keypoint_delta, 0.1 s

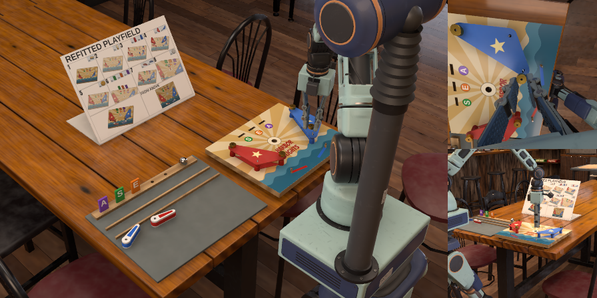R 269 1042 1479, 0 100 0, 92 0 -39, 19. Base. Camera 1154, 0 61 79, 100 0 0

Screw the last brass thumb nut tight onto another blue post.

R505506502505500497495500503 B500500500
